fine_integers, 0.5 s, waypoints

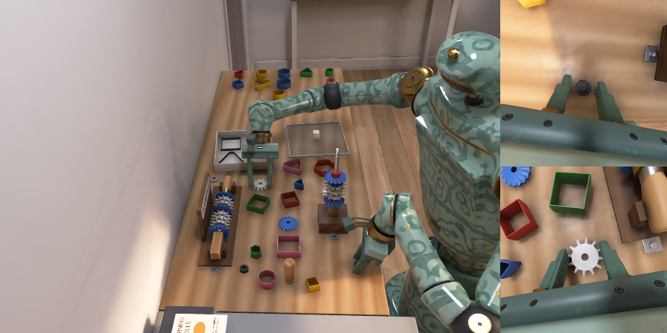R 602 -275 19, 17 52 -83, 95 -30 1, 48. L 438 104 15, 30 -16 -94, -44 -90 1, 38. Base. Camera 818 816 937, -13 -78 -61, -97 22 -6
60209,-27478,1931,-21986,-16085,-6657,4778,43824,10442,1492,29315,-6831,5035,3769,0,0,0

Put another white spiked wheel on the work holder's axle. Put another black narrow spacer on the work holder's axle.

60258,-27483,1768,-22002,-16085,-6647,4274,43769,10446,1237,29318,-6836,5040,0,4,-3,2
